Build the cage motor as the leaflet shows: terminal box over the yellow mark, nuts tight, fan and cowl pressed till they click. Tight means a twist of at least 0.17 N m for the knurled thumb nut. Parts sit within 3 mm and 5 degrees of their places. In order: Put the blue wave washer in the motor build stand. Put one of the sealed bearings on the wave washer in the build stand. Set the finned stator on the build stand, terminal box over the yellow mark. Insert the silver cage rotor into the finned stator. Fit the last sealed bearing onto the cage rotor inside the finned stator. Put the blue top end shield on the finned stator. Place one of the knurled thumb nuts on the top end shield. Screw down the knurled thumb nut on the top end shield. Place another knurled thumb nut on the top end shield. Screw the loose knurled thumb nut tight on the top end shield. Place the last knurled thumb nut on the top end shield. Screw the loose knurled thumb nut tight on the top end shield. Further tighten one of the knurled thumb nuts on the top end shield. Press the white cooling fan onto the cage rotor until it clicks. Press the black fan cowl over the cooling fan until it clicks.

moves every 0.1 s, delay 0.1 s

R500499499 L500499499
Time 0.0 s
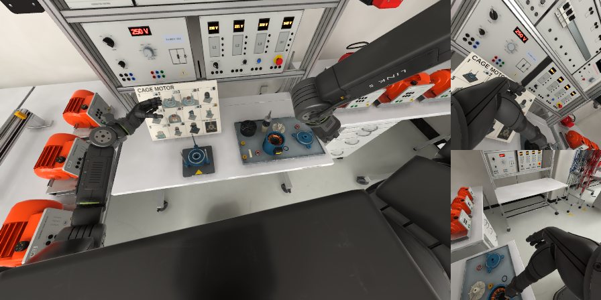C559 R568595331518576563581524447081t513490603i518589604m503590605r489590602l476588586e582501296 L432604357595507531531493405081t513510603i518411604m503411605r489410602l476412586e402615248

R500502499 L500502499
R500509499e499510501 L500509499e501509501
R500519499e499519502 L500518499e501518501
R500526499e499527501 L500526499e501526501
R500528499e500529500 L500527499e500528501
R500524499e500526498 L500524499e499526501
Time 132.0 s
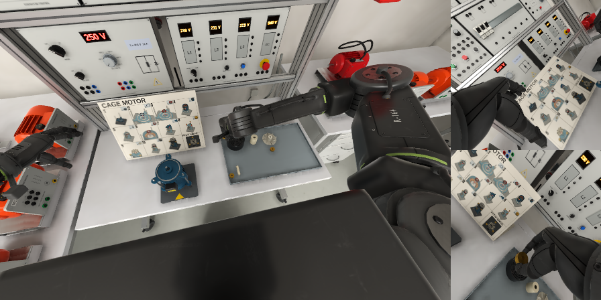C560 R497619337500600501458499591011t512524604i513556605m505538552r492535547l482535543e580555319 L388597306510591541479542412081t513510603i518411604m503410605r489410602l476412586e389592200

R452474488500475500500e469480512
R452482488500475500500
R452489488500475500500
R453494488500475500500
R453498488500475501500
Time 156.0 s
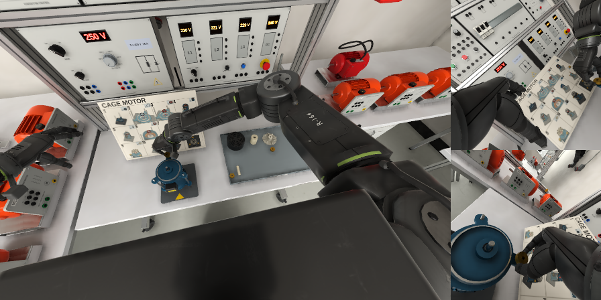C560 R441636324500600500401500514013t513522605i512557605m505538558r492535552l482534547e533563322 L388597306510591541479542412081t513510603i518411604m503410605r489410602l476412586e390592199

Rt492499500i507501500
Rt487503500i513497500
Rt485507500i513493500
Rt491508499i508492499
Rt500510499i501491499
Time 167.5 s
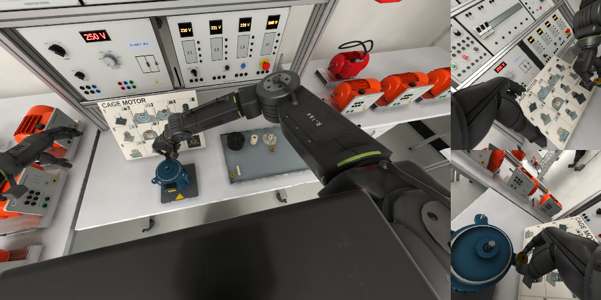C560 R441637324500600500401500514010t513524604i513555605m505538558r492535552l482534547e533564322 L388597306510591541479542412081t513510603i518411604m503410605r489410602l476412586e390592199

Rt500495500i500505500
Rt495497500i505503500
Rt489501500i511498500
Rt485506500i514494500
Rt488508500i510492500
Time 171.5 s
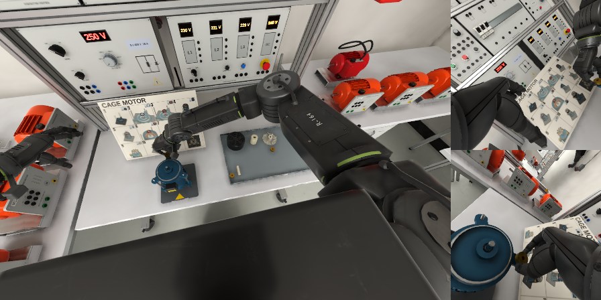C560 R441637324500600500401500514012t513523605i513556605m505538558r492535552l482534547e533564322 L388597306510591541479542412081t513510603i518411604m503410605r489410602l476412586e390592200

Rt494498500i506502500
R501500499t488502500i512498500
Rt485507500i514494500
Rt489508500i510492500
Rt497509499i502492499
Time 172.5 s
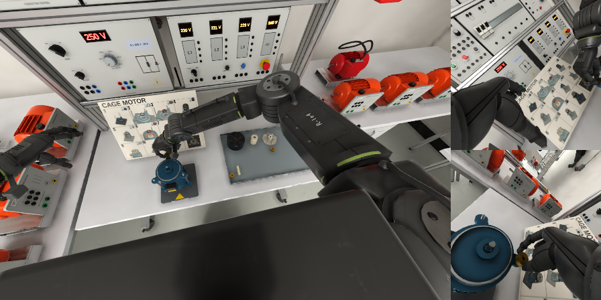C560 R441637324500600500401500514000t502531604i524550605m505538558r492535552l482534547e533564322 L388597306510591541479542412081t513510603i518411604m503410605r489410602l476412586e390592200

Rt509504498i495494497
Rt509504498i494494497
Rt510505498i494493497
Rt510507497i494493497
Rt509508497i495492497
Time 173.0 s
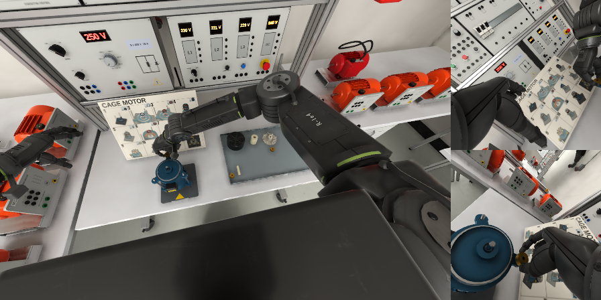C560 R441637324500600500401500514007t507526604i518554605m505538558r492535552l482534547e533564322 L388597306510591541479542412081t513510603i518411604m503410605r489410602l476412586e390592200

Rt508509497
Rt503498500i498501500
Rt501495500i499504500
Rt500495500i499505500
Rt496497500i503503500
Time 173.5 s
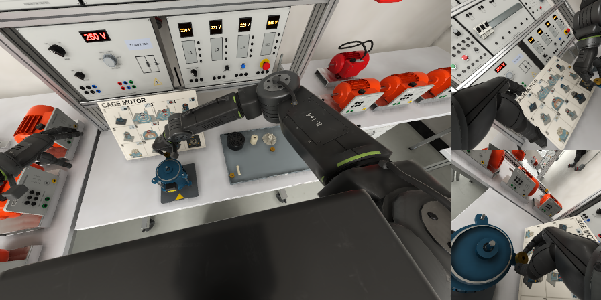C560 R441637324500600500401500514014t513521604i513558605m505538558r492535552l482534547e533564322 L388597306510591541479542412081t513510603i518411604m503410605r489410602l476412586e390592200

Rt490500500i510500500
Rt485505500i514495500
Rt487507500i513493500
Rt494509500i505492500
Rt503510500i498491499
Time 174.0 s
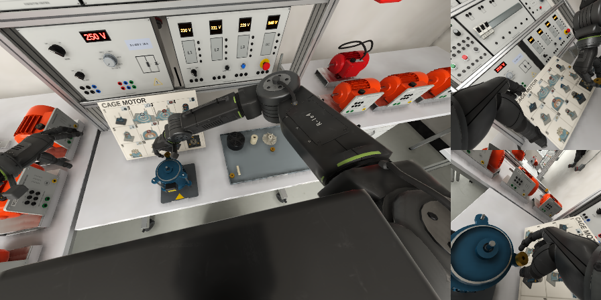C560 R441637324500600500401500514010t498524605i527555605m505538558r492535552l482534547e533564322 L388597306510591541479542412081t513510603i518411604m503410605r489410602l476412586e390592200

Rt508511499i493489497
Rt510507500
hold
Rt509505499i495494497
Rt510505498i495494497
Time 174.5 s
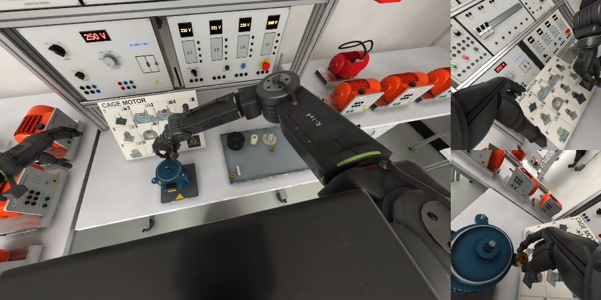C560 R441637324500600500401500514003t501529605i524550605m505538558r492535552l482534547e533564322 L388597306510591541479542412081t513510603i518411604m503410605r489410602l476412586e390592200

Rt510506498i494494497
Rt511507497i494493497
Ri494493497
Rt510509497i495492497
Rt509510497
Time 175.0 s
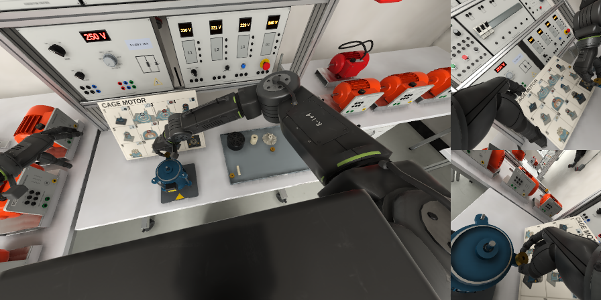C560 R441637324500600500401500514009t508524604i517555605m505538558r492535552l482534547e533564322 L388597306510591541479542412081t513510603i518411604m503410605r489410602l476412586e390592200

Rt505500500i497501500
Rt503497500i498503500
Rt502495500i498505500
Rt499496500i501504500
Rt492499500i507501500
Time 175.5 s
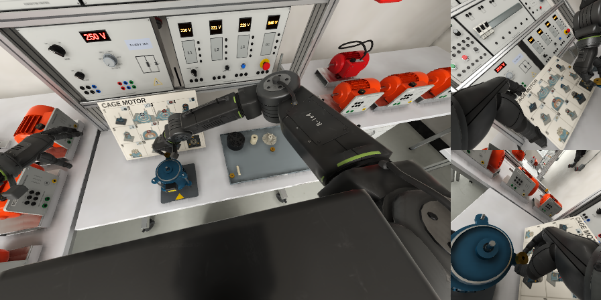C560 R441637324500600500401500514015t513520605i512559605m505538558r492535552l482534547e533564322 L388597306510591541479542412081t513510603i518411604m503410605r489410602l476412586e390592199

Rt487504500i513496500
Rt486507500i514493500
Rt491508500i508492500
Rt499509499i501492499
Rt507511499i495490498
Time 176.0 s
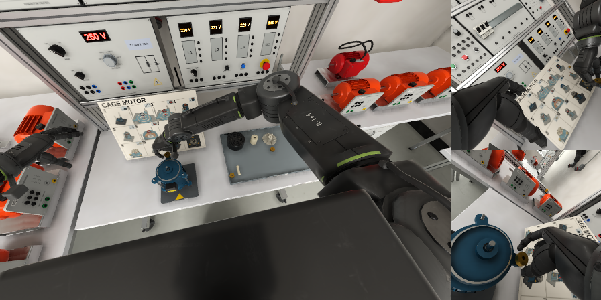C560 R441637324500600500401500514007t498525605i528553605m505538558r492535552l482534547e533564322 L388597306510591541479542412081t513510603i518411604m503410605r489410602l476412586e390592200

Rt509511499i494490497
Rt509505500i495493498
Ri495494498
Rt509505499i494494497
Rt510505498i494494497
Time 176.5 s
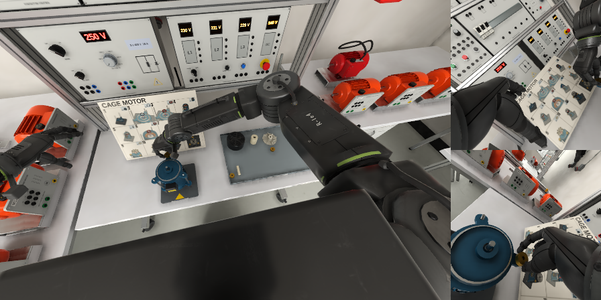C560 R441637324500600500401500514003t501529605i524551605m505538558r492535552l482534547e533564322 L388597306510591541479542412081t513510603i518411604m503410605r489410602l476412586e390592200

Rt511506498i494493497
Rt511507497i494493497
Rt511508497i495492497
Rt510510497i496491497
hold
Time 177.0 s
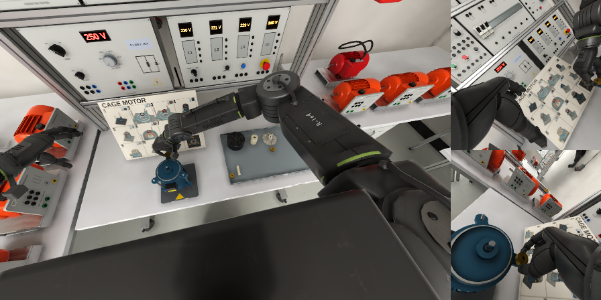C560 R441637324500600500401500514010t510524604i515555605m505538558r492535552l482534547e533564322 L388597306510591541479542412081t513510603i518411604m503410605r489410602l476412586e390592200

Rt503498500i498502500
Rt502495500i499505500
Rt500495500
Rt495497500i504503500
Rt488502500i510499500
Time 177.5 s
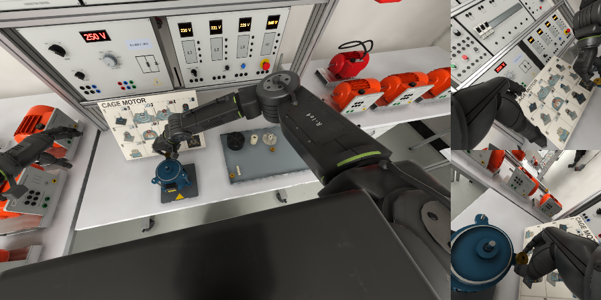C560 R441637324500600500401500514016t513520605i513559605m505538558r492535552l482534547e533564322 L388597306510591541479542412081t513510603i518411604m503410605r489410602l476412586e390592200

Rt485506500i514494500
Rt488508500i511492500
Rt496509499i504492499
Rt504510499i497491498
Rt509511499i494489497
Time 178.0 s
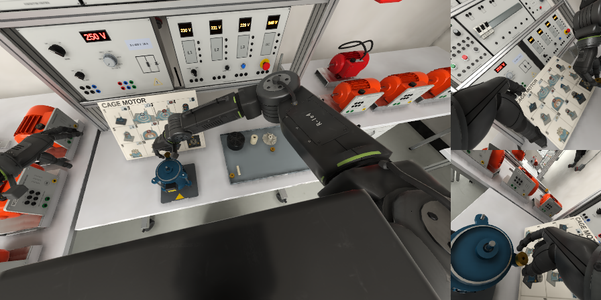C560 R441637324500600500401500514004t498528604i527551605m505538558r492535552l482534547e533564322 L388597306510591541479542412081t513510603i518411604m503410605r489410602l476412586e390592200

Rt509506500i495492498
Rt509505500
Rt509505499i495494497
Rt510505498i494494497
Rt510505498i493494497
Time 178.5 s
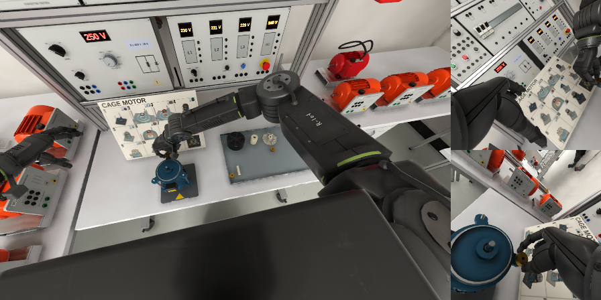C560 R441637324500600500401500514003t502528604i524551605m505538558r492535552l482534547e533564322 L388597306510591541479542412081t513510603i518411604m503410605r489410602l476412586e390592200

Rt511506498i493493497
Rt511508497i494492497
Rt510509497i495492497
Rt509510497
Rt504499500i498501500
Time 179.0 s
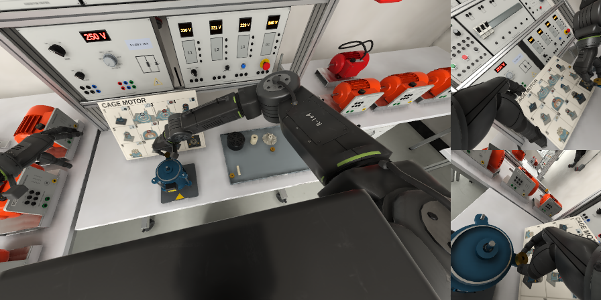C560 R441637324500600500401500514010t510524604i514555605m505538558r492535552l482534547e533564322 L388597306510591541479542412081t513510603i518411604m503410605r489410602l476412586e390592200

Rt502497500i499504500
Rt501495500i499505500
Rt498497500i503503500
Rt491499500i508500500
Rt486504500i513496500
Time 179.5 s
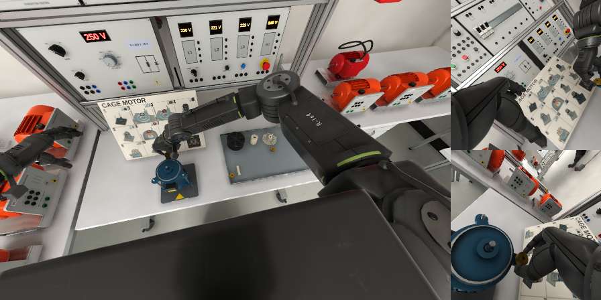C560 R441637324500600500401500514017t512519604i514560605m505538558r492535552l482534547e533564322 L388597306510591541479542412081t513510603i518411604m503410605r489410602l476412586e390592200

Rt486507500i513493500
Rt493509500i508492500
Rt501510500i500491499
Rt508511499i494489498
Rt509510499i493490497
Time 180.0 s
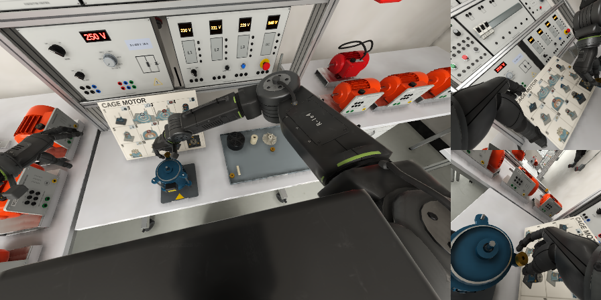C560 R441637324500600500401500514002t499529605i526550605m505538558r492535552l482534547e533564322 L388597306510591541479542412081t513510603i518411604m503410605r489410602l476412586e390592200

Rt509505500i495494498
Rt509505499i495494497
Rt510505499i495494497
Rt510506498i494494497
Rt510507498i494493497
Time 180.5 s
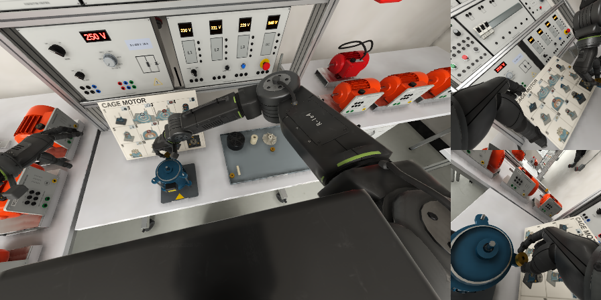C560 R441637324500600500401500514005t503527605i522552605m505538558r492535552l482534547e533564322 L388597306510591541479542412081t513510603i518411604m503410605r489410602l476412586e390592200

Rt511508497i494493497
Rt510509497i495492497
Rt509510497i496491497
hold
Rt503498500i498503500
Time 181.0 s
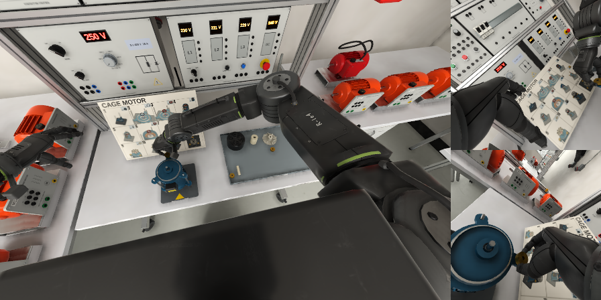C560 R441637324500600500401500514010t512524605i513555605m505538558r492535552l482534547e533564322 L388597306510591541479542412081t513510603i518411604m503410605r489410602l476412586e390592200

Rt502495499i499505500
Rt500495500i501505500
Rt493498500i506502500
Rt487502500i512498500
Rt485507500i514494500
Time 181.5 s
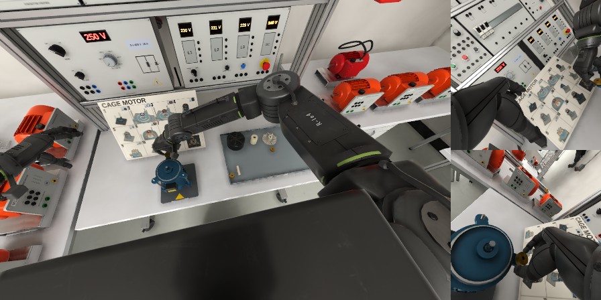C560 R441637324500600500401500514017t510519605i516560605m505538558r492535552l482534547e533564322 L388597306510591541479542412081t513510603i518411604m503410605r489410602l476412586e390592200

Rt490508500i510492500
Rt498509499i502491499
Rt506511499i496490498
Rt509511499i493489497
Rt509506500i495493498
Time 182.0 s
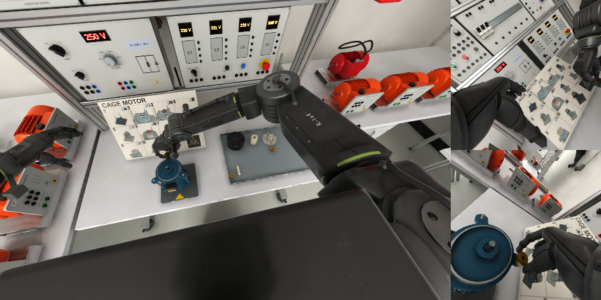C560 R441637324500600500401500514001t500530604i525550605m505538558r492535552l482534547e533564322 L388597306510591541479542412081t513510603i518411604m503410605r489410602l476412586e390592200

hold
Rt509505499i495494497
Rt510505499i495494497
Rt510506498i494494497
Rt510506498i494493497
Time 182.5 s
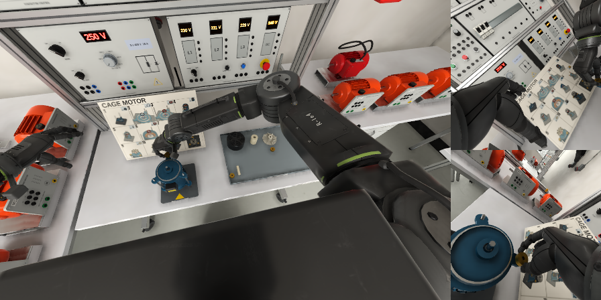C560 R441637324500600500401500514006t503527605i522552605m505538558r492535552l482534547e533564322 L388597306510591541479542412081t513510603i518411604m503410605r489410602l476412586e390592200

Rt510507497
Rt510508497i496492497
Ri497491497
Rt502499500i497502500
Rt500496500i499505500
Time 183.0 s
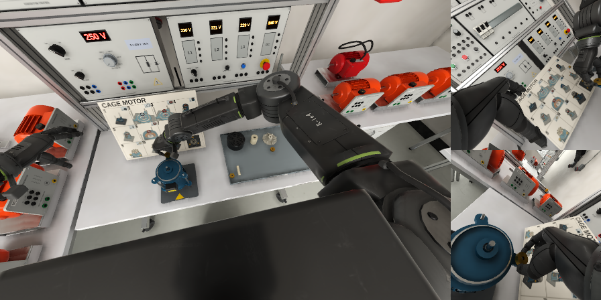C560 R441637324500600500401500514010t510523604i515555605m505538558r492535552l482534547e533564322 L388597306510591541479542412081t513510603i518411604m503410605r489410602l476412586e390592199

Rt499495500i501505500
Rt496497500i504502500
Rt492501500i509499500
Rt489505500i511495500
Rt490507500i510493500
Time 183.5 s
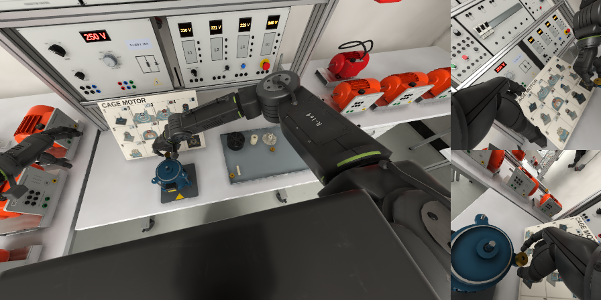C560 R441637324500600500401500514014t502521604i523558605m505538558r492535552l482534547e533564322 L388597306510591541479542412081t513510603i518411604m503410605r489410602l476412586e390592200

Rt496508500i503493499
Rt503510500i497491499
Rt508511499i493489497
Rt510507500i494492498
hold
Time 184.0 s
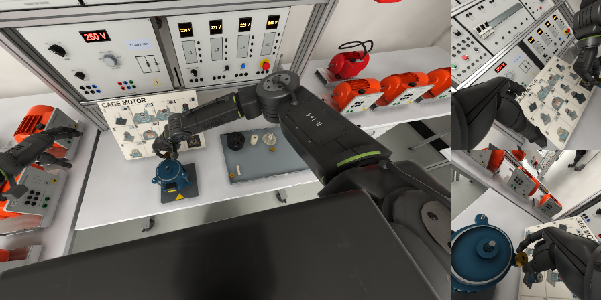C560 R441637324500600500401500514001t500530604i525550605m505538558r492535552l482534547e533564322 L388597306510591541479542412081t513510603i518411604m503410605r489410602l476412586e390592200

hold
hold
Rt508506499i497493498
hold
Ri496493497
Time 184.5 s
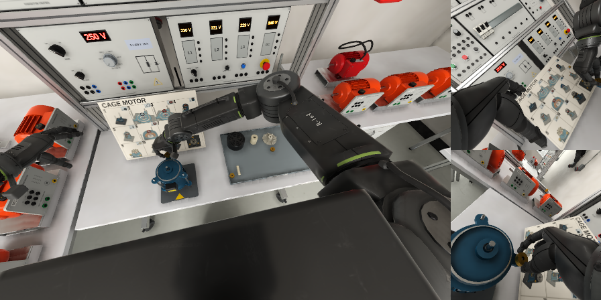C560 R441637324500600500401500514004t502528605i524551605m505538558r492535552l482534547e533564322 L388597306510591541479542412081t513510603i518411604m503410605r489410602l476412586e390592200

hold
Ri496493497
Rt505509498i497491497
Rt502505499i499495498
Rt498499499i502501499
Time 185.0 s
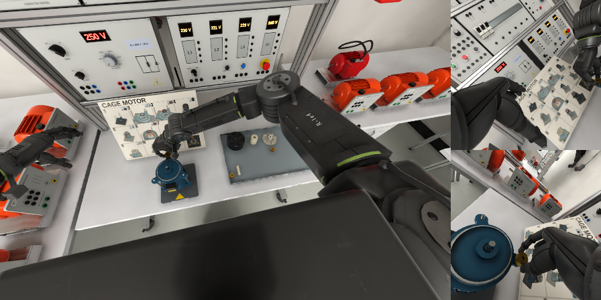C560 R441637324500600500401500514005t503527605i523552605m505538558r492535552l482534547e533564322 L388597306510591541479542412081t513510603i518411604m503410605r489410602l476412586e390592200

Rt497496500i503504500
Rt499495500i500505500
Rt504494500i496506500
Rt509495500i491505500
Rt510496500i490503500
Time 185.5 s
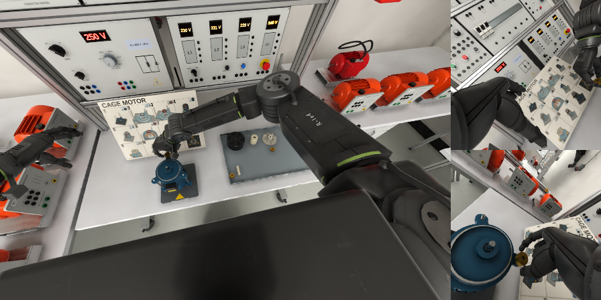C560 R441637324500600500401500514015t505521604i520559605m505538558r492535552l482534547e533564322 L388597306510591541479542412081t513510603i518411604m503410605r489410602l476412586e390592200

R501500499t499500500i500499500
Rt502499500i497500500m500499503r500500502l500499501
Rt504499500i497500501m500499504l500500501
R502499499t506498500i497502501l500500501
R502488499t504497500i498503500r500499502l501499502
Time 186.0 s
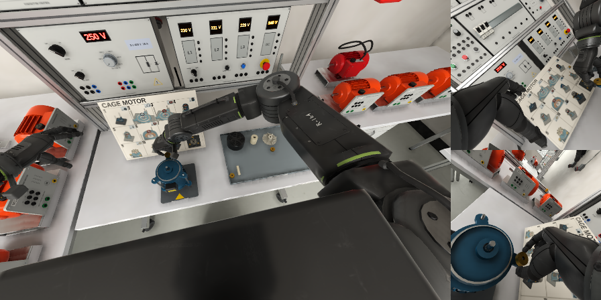C560 R441637324500600500401500514017t512519605i514560606m505537562r492535554l482534548e533564322 L388597306510591541479542412081t513510603i518411604m503410605r489410602l476412586e390592200

R502472499t501497500
R506458499500502502500
R514453497501506505500
R526467496502510508500
R535487495503514512500
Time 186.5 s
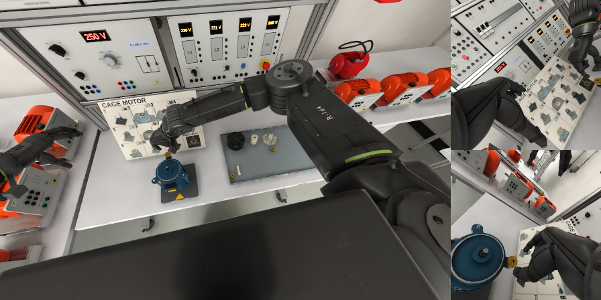C560 R444623323496600502402496519021t513516605i513563605m505537562r492534556l483533550e541557324 L388597306510591541479542412081t513510603i518411604m503410605r489410602l476412586e390592200

R542507494503517514500
R545520494504519515500
R548527493505521514500
R550531492505522512500e556559473
R553533491504524509500e552553468
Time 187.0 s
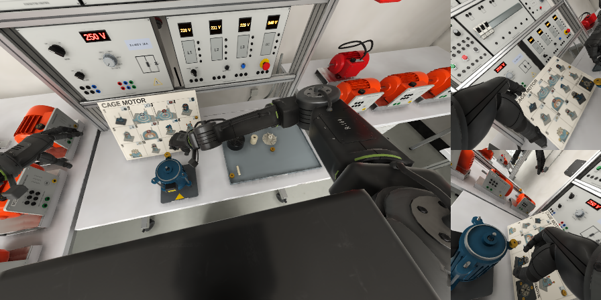C560 R461630322479597511413476543021t513516605i513563605m505537562r492534556l483533550e564576319 L388597306510591541479542412081t513510603i518411604m503410605r489410602l476412586e390592200

R554534491503524506500e546545466
R555536492502525502500e540538466
R555536492500525499500e534530468
R554535493497525496500e529523472
R552534493494524495500e524516476
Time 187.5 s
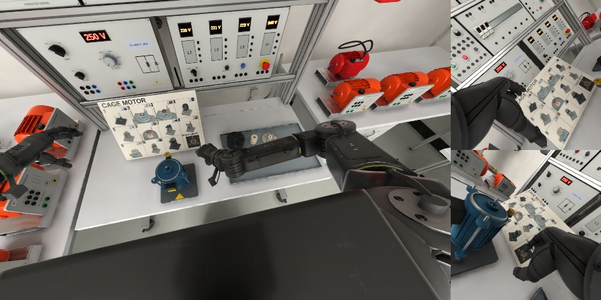C560 R482643319481596519433473569021t513516605i513563605m505537562r492534556l483533550e580591307 L388597306510591541479542412081t513510603i518411604m503410605r489410602l476412586e390592200

R549533494492523493500
R547531494490522492500
R545531495488521491500
R543531495486520492500
R537531496487517493500
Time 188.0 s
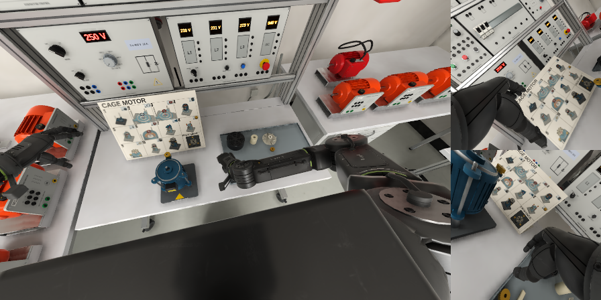C560 R501656317495599509455489589021t513516605i513563605m505537562r492534556l483533550e587595300 L388597306510591541479542412081t513510603i518411604m503410605r489410602l476412586e389592200

R529530497490513495500e506502494
R519523498494508496500
R510514498497504498500
hold
R502501499
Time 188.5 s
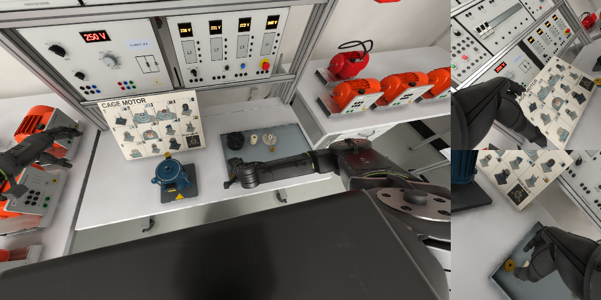C560 R509664316500600500466500594021t513516605i513563605m505537562r492534556l483533550e589595298 L388597306510591541479542412081t513510603i518411604m503410605r489410602l476412586e389592200

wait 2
R501508499
R500518499
R500525499
R500526499
R501523499
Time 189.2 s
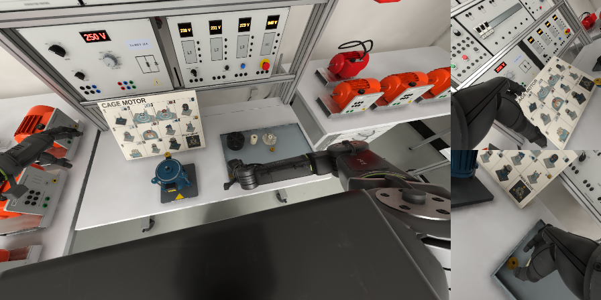C560 R509670316500600500466500594021t513516605i513563605m505537562r492534556l483533550e587598297 L388597306510591541479542412081t513510603i518411604m503410605r489410602l476412586e389592200

R501518499
R501511499
hold
hold
hold
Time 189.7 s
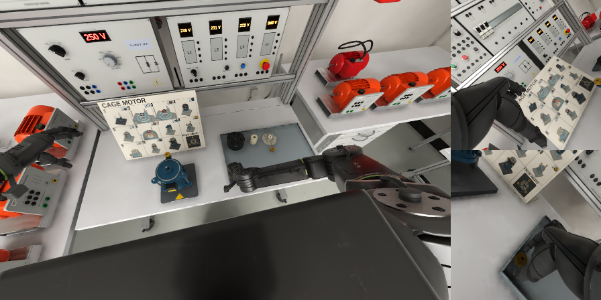C560 R509676316500600500466500594021t513516605i513563605m505537562r492534556l483533550e586600295 L388597306510591541479542412081t513510603i518411604m503410605r489410602l476412586e389592200

hold
Rt500506500i500496500
hold
Rt500506500i500496500
Rt500505500i500496500
Rt500505500i500496500
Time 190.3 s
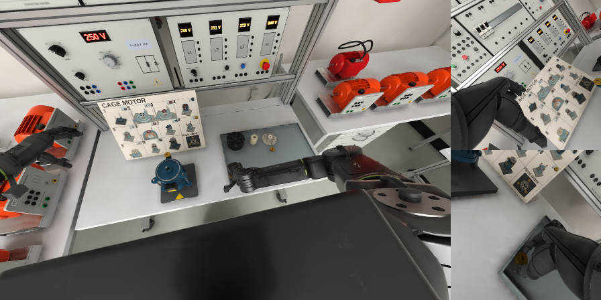C560 R509676316500600500466500594013t513522605i513558605m505537562r492534556l483533550e586600295 L388597306510591541479542412081t513510603i518411604m503410605r489410602l476412586e389592200

Ri500496500
Rt500501500i500499500
Rt500506498i500494498m500500499r500500499l500500499
Rt501509497i501491498m500500497r500500497l500500498
Ri501492498
Rt500509498i501491498m500500497l500500498
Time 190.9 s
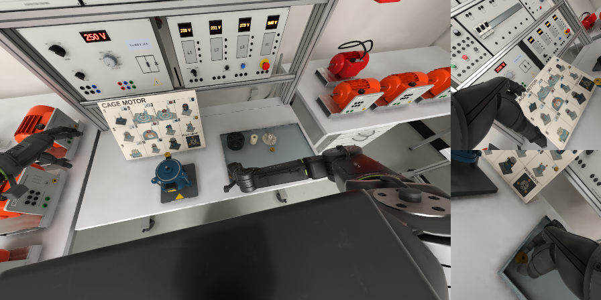C560 R509676316500600500466500594010t513524604i513556605m505537560r492534554l482533549e586600295 L388597306510591541479542412081t513510603i518411604m503410605r489410602l476412586e389592200

Rm500500497r500500498l501500498
Rr500500498
Rm500500497r500500498l500500498
hold
Rm500500497r499500498l500500498
hold
